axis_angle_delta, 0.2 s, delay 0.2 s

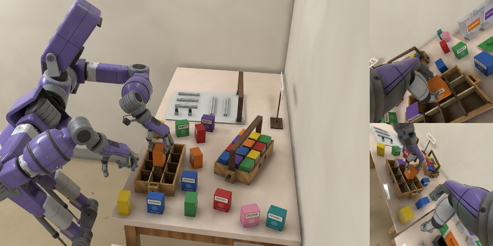R 340 -361 221, 0 0 -100, 92 39 0, 75, tips 15 2 124, 24 91 125, 7 92 125, -10 41 66. L 467 -141 143, 0 0 -100, -98 20 0, 34, tips 15 -20 124, 24 -69 126, 6 -69 125, -10 -43 56. Base. Camera 521 -1425 1064, 3 85 -53, 100 -4 0

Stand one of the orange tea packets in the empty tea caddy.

right position: 0.0 0.0 0.0; gripper: 7.5; thumb: 0.0 -0.1 0.0; index: 0.0 0.0 0.0; middle: 0.0 0.0 0.0; ring: 0.0 0.0 0.0
left position: 0.0 0.0 -1.1; gripper: 2.0; thumb: 0.2 -2.0 -0.5; index: -0.1 1.0 -0.2; middle: 0.0 1.0 -0.3; ring: 0.0 0.0 0.0
base: 0.0 0.0 0.0
